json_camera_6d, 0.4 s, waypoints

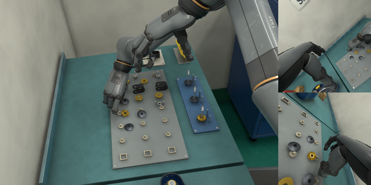R -82 51 1030, -13 73 67, -35 60 -72, 22, tips 17 20 107, 26 73 109, 6 44 75, -13 40 67. L 58 -81 665, 9 74 66, 100 -6 -7, 96, tips 17 13 122, 29 -106 123, 6 -107 125, -18 -107 121. Camera 753, -8 -74 -66
{"right": {"position": [-0.082, 0.051, 1.030], "rotation": [0.928, 0.328, -0.177, -0.349, 0.596, -0.723], "gripper": 0.022, "thumb": [0.017, 0.020, 0.107], "index": [0.026, 0.073, 0.109], "middle": [0.006, 0.044, 0.075], "ring": [-0.013, 0.040, 0.067]}, "left": {"position": [0.058, -0.081, 0.665], "rotation": [0.012, -0.666, 0.746, 0.996, -0.055, -0.066], "gripper": 0.096, "thumb": [0.017, 0.013, 0.122], "index": [0.029, -0.106, 0.123], "middle": [0.006, -0.107, 0.125], "ring": [-0.018, -0.107, 0.121]}}

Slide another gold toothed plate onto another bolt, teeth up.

{"right": {"position": [-0.082, 0.053, 1.032], "rotation": [0.927, 0.333, -0.173, -0.349, 0.596, -0.723], "gripper": 0.022, "thumb": [0.018, 0.020, 0.107], "index": [0.027, 0.073, 0.109], "middle": [0.006, 0.043, 0.075], "ring": [-0.013, 0.040, 0.066]}, "left": {"position": [0.059, -0.082, 0.665], "rotation": [0.012, -0.666, 0.745, 0.996, -0.055, -0.066], "gripper": 0.096, "thumb": [0.017, 0.013, 0.122], "index": [0.029, -0.106, 0.123], "middle": [0.006, -0.107, 0.125], "ring": [-0.018, -0.107, 0.121]}}
